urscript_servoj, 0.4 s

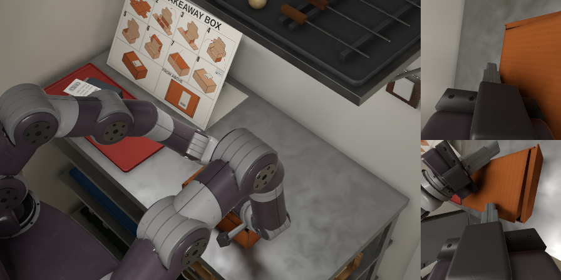R joints 2 49 10 109 -81 -42 76, 479 -56 103, 27 65 -71, 23 -76 -61, 0. L joints -14 38 69 35 -66 -19 -13, 605 -18 69, 58 -46 -67, -76 -1 -66, 0. Torso joints 803. Base. Camera -165 -621 1311, 47 47 -75, 71 -71 0
servoj([0.0373, 0.8629, 0.1821, 1.9021, -1.4205, -0.7339, 1.3190]) # right
rq_move(255) # right
servoj([-0.2467, 0.6614, 1.2105, 0.6196, -1.1544, -0.3385, -0.2348]) # left
rq_move(255) # left
set_torso([0.803])
set_base([0.000, 0.000, 0.0000])

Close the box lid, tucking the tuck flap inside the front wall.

servoj([0.0352, 0.8615, 0.1826, 1.8993, -1.4197, -0.7297, 1.3185]) # right
rq_move(241) # right
servoj([-0.2458, 0.6619, 1.2099, 0.6180, -1.1545, -0.3397, -0.2361]) # left
rq_move(243) # left
set_torso([0.802])
set_base([0.000, 0.000, -0.0002])
